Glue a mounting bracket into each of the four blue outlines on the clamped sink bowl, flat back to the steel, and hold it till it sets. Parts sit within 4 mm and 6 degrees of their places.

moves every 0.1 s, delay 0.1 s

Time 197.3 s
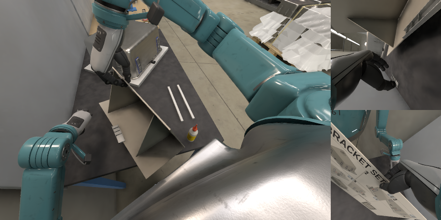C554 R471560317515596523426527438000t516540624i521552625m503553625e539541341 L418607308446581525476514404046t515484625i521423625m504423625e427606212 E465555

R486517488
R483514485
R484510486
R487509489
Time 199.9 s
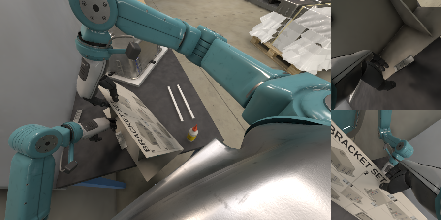C554 R462569309515596523426526438000t516540624i521552625m503553625e530545339 L444615301490599514427502432046t515484625i521423625m504423625e420601220 E465555

L524510498487516492500e494490520
L517508499490512494500e494491515
L508505499495506496500
hold
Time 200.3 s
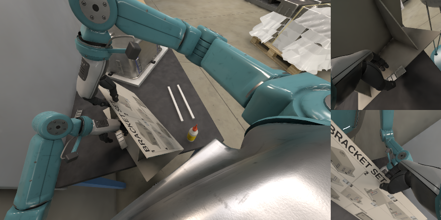C554 R462569309515596523426526438000t516540624i521552625m503553625e530545339 L452618300500600500415500447046t515484625i521423625m504423625e419598226 E465555

L500500500500500500500
L500500500
Lt500497500i500503500m500502500
L500503500t500496500i500502500m500501500
L500505500t501488498i500507499m500503499
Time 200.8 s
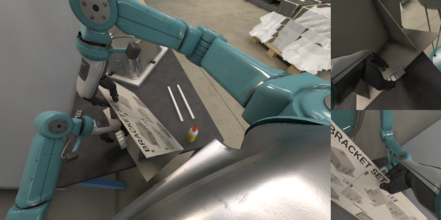C554 R462569309515596523426526438000t516540624i521552625m503553625e530545339 L452619300500600500415500447042t515482625i521425625m504424625e419598226 E465555

L500505499499500500500t500499500i500501500m500500501
L501505499t500493499i500505499m500503500
L501505499t500504501i500499501m500502501
L501505499
